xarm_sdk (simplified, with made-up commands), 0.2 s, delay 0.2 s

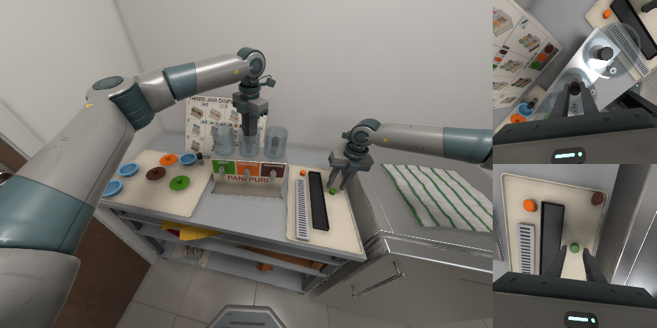R 599 -355 50, 0 0 -100, -16 -99 0, 41. L 678 9 220, 0 0 -100, -72 -69 0, 25. Base. Head 2 42. Camera 140 1 581, 74 3 -67, 4 -100 0
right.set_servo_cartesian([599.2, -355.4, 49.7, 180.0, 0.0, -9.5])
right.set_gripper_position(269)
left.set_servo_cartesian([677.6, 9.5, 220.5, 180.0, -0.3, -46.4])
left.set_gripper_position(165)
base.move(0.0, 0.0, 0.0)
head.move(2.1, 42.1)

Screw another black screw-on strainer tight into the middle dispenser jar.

right.set_servo_cartesian([599.3, -355.5, 49.5, 179.9, 0.1, -9.5])
left.set_servo_cartesian([677.7, 9.4, 220.5, 180.0, 0.0, -47.7])
left.set_gripper_position(250)
base.move(0.0, 0.1, 0.0)
